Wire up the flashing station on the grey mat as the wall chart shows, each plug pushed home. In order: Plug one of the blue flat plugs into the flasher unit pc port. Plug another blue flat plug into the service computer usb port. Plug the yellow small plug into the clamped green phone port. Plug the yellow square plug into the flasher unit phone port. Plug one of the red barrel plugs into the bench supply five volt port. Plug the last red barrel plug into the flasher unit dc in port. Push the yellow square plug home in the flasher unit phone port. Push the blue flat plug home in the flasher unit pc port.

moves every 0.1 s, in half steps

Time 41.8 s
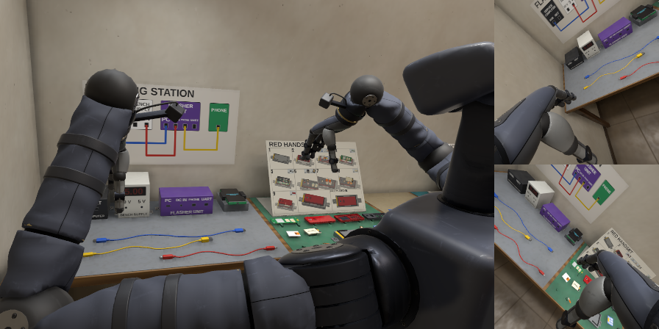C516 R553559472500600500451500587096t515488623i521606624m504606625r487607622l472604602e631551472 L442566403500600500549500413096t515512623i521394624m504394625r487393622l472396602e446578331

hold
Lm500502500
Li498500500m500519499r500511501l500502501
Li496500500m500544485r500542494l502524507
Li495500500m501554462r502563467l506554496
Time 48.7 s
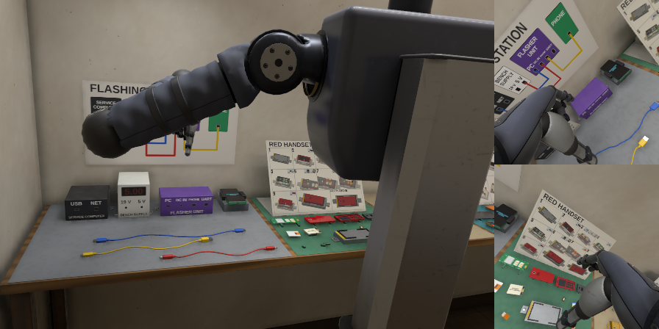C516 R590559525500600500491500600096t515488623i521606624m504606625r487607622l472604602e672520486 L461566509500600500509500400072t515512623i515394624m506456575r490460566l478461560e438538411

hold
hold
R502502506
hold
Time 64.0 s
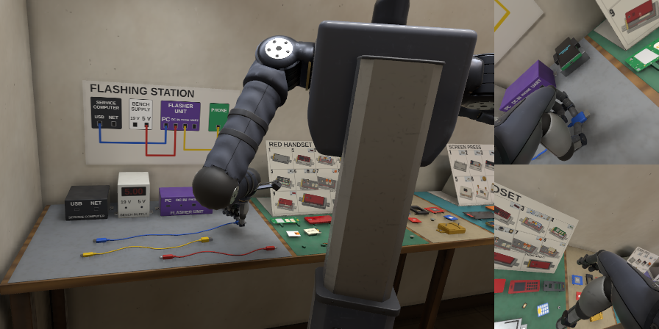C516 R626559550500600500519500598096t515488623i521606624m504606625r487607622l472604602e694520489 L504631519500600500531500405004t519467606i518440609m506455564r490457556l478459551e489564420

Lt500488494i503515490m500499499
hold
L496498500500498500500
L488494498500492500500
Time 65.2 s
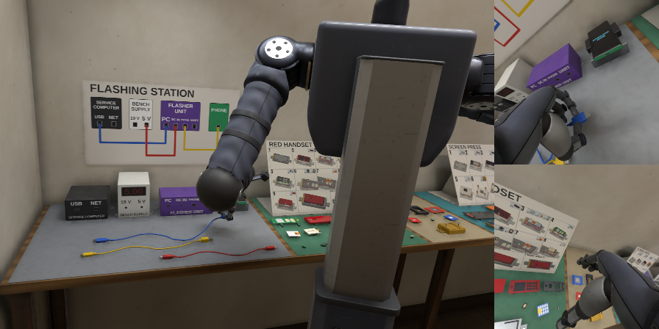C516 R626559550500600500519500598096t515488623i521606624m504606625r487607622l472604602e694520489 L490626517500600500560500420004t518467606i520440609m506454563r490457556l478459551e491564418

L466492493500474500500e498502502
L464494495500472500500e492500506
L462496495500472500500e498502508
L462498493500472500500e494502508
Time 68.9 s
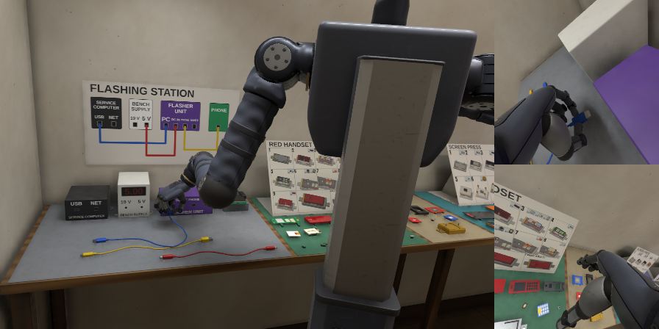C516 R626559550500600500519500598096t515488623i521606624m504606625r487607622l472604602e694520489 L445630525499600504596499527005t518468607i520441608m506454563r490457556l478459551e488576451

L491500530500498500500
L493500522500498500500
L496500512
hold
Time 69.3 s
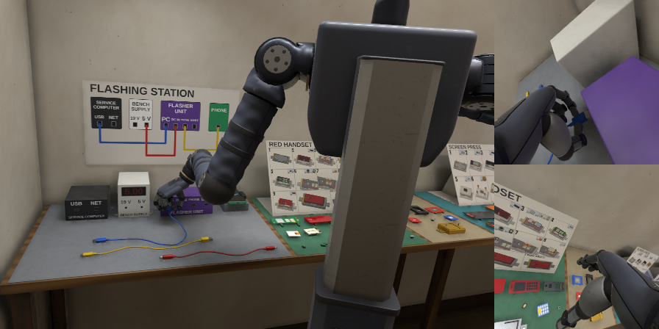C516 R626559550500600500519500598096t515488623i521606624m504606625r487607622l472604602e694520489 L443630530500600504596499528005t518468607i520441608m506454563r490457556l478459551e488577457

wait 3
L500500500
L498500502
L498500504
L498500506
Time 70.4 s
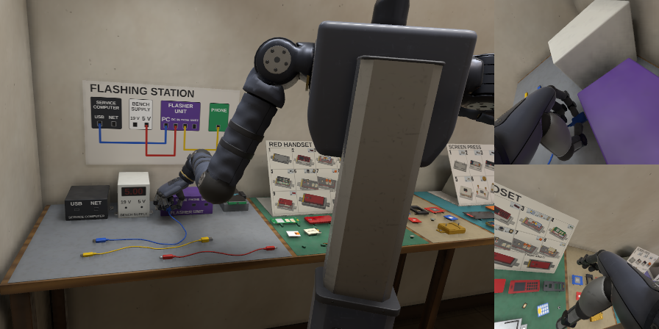C516 R626559550500600500519500598096t515488623i521606624m504606625r487607622l472604602e694520489 L442630531500600504596499528005t519468607i520441608m506454563r490457556l478459551e487577458

L498498506
L498500504
L498500504
L498500504
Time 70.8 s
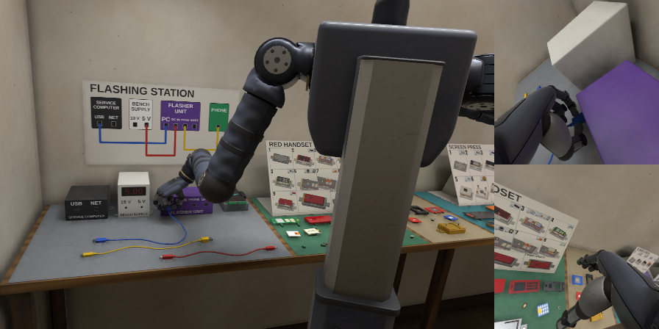C516 R626559550500600500519500598096t515488623i521606624m504606625r487607622l472604602e694520489 L442630532500600504596499528005t519468607i520441608m506454563r490457556l478459551e487577459

L500500500
hold
hold
hold
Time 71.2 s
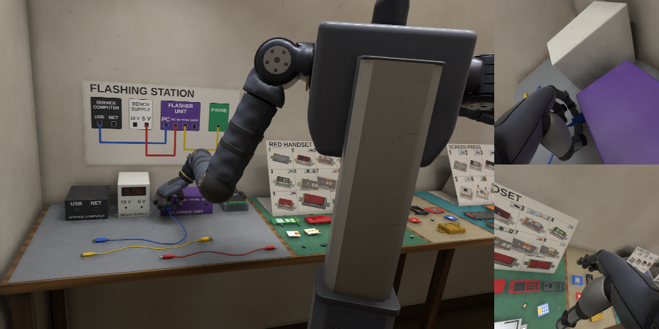C516 R626559550500600500519500598096t515488623i521606624m504606625r487607622l472604602e694520489 L442630532500600504596499528005t519468607i520441608m506454563r490457556l478459551e487577459

hold
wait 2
L500500502
L498500504
L498498506
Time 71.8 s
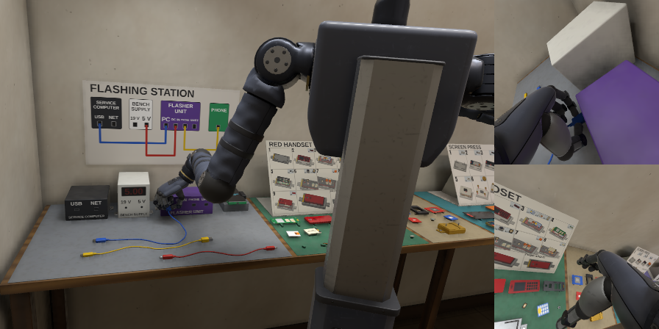C516 R626559549500600500519500598096t515488623i521606624m504606625r487607622l472604602e694520489 L442630532500600504596499528005t518468607i520441608m506454563r490457556l478459551e487577460

L498498506
L498500506
L498500506
L498500508
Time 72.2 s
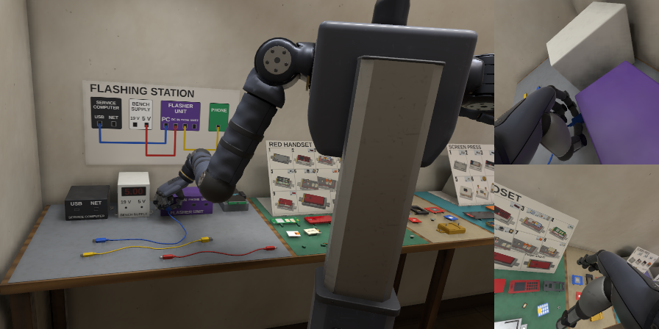C516 R626559549500600500519500598096t515488623i521606624m504606625r487607622l472604602e694520489 L442630533500600504596499529005t518468607i520441608m506454563r490457556l478459551e487577460

hold
hold
L498498508t504486493
hold
hold
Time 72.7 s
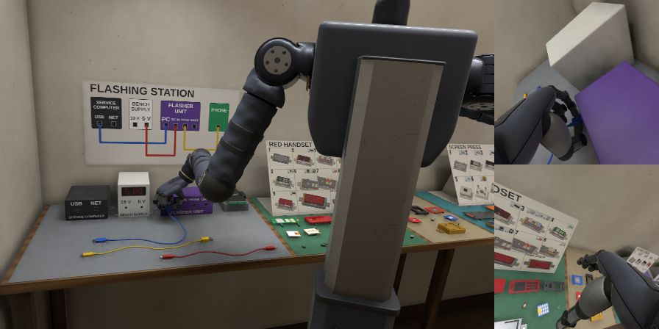C516 R626559549500600500519500598096t515488623i521606624m504606625r487607622l472604602e694520489 L442630533500600504596499529005t519468607i520441608m506454563r490457556l478459551e487577460

hold
L498500508
L496500510
L496498512
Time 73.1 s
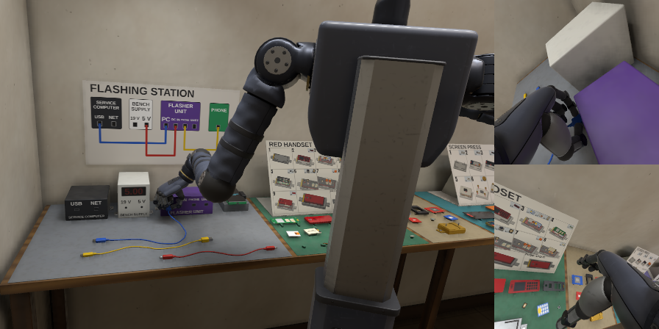C516 R626559549500600500519500598096t515488623i521606624m504606625r487607622l472604602e694520489 L442630533500600504596499529005t519468607i520441608m506454563r490457556l478459551e487577461

hold
hold
L496500510
L496500512
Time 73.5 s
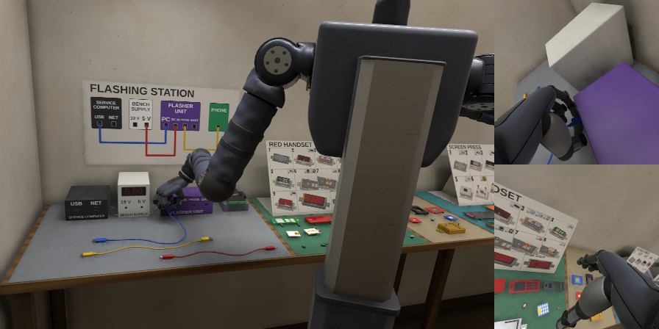C516 R626559549500600500519500598096t515488623i521606624m504606625r487607622l472604602e694520489 L442630534500600504596499529005t518468607i520441608m506454563r490457556l478459551e487577461

hold
L496498512
hold
hold
L496498514
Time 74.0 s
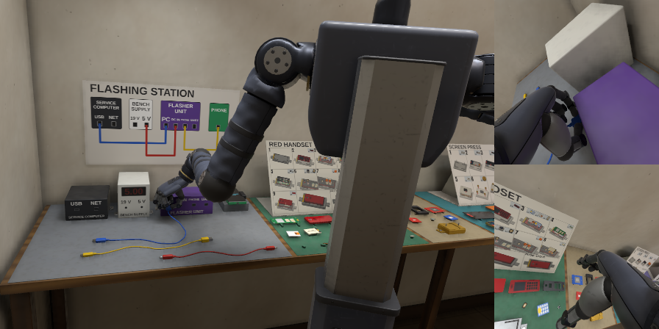C516 R626559549500600500519500598096t515488623i521606624m504606625r487607622l472604602e694520489 L442630534500600504596499529005t518468607i520441608m506454563r490457556l478459551e487577461

hold
hold
hold
hold
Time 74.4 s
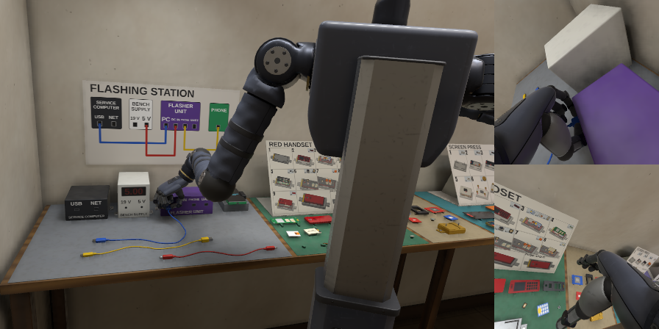C516 R626559549500600500519500598096t515488623i521606624m504606625r487607622l472604602e694520489 L442630534500600504596499529005t518468607i520441608m506454563r490457556l478459551e487577462

L498500510
hold
hold
L498502502500500500500
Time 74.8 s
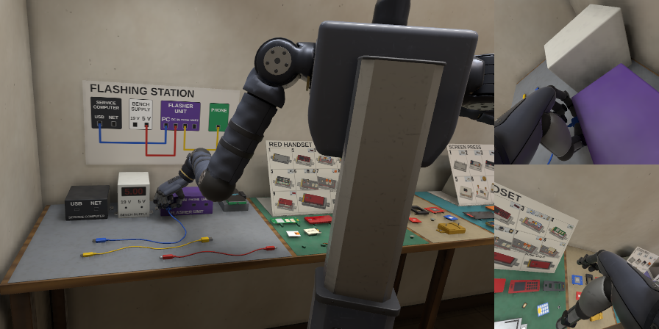C516 R626559549500600500519500598096t515488623i521606624m504606625r487607622l472604602e694520489 L442630535500600504596499529005t519468607i520441608m506454563r490457556l478459551e487577462

L498500504
L496498506
hold
hold
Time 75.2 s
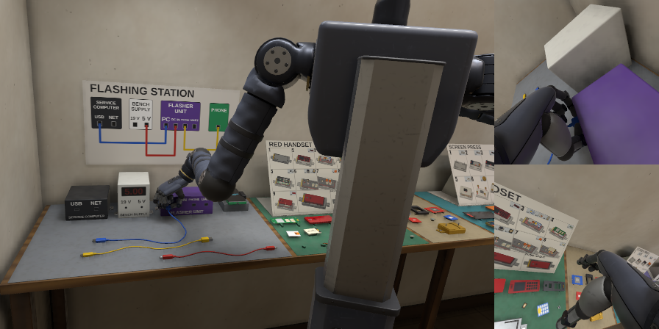C516 R626559549500600500519500598096t515488623i521606624m504606625r487607622l472604602e694520489 L442630535500600504596499529005t519468607i520441608m506454563r490457556l478459551e487577462

L498500506
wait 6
L498500504
L498500502
hold
L498500500
L500500498
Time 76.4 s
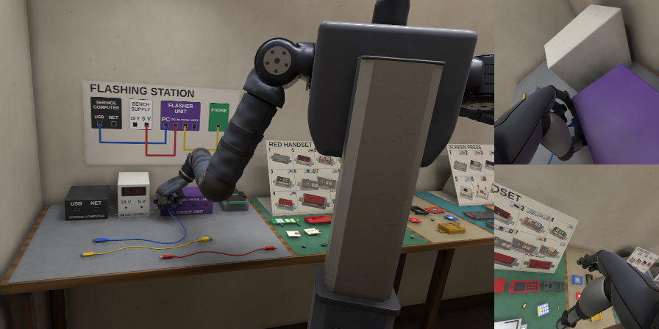C516 R626559550500600500519500598096t515488623i521606624m504606625r487607622l472604602e694520489 L442630534500600504596499528005t519468607i520441608m506454563r490457556l478459551e487577462

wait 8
L500500498
L500500496
hold
L500500496
hold
L500500496
hold
hold
hold
Lt501492497i500507496
Lt499500500i500501500
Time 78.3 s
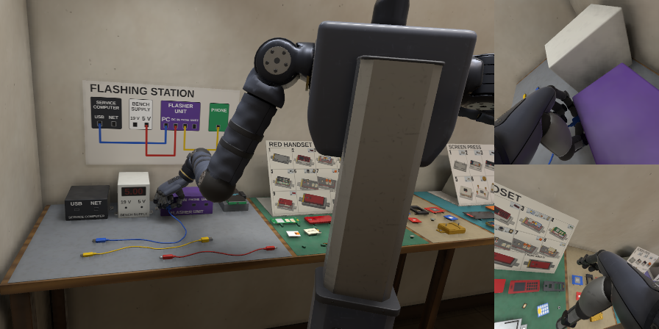C516 R626559550500600500519500598096t515488623i521606624m504606625r487607622l472604602e694520489 L442630534500600504596499528005t520468607i519441608m506454563r490457556l478459551e487577461

L500500496t500502500i500499500
Lt500503500i500497500
Lt500504501i500496500
Lt499506500i500492500m500501503r500501502l500500501
